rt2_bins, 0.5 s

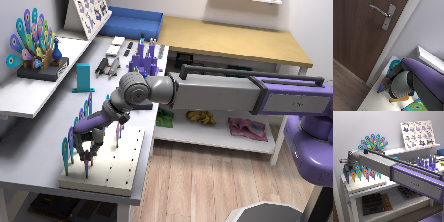R 816 370 78, 0 18 -98, 100 8 2, 0, tips 16 42 122, 24 56 121, 7 53 123, -8 30 73, -16 30 64. Base. Camera 611 1123 698, 1 -86 -51, -99 -7 11

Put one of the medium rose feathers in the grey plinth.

0 127 127 181 122 128 131 254 128 128 128 128 128 128 128 128 128 128 127 124 128 128 125 128 128 128
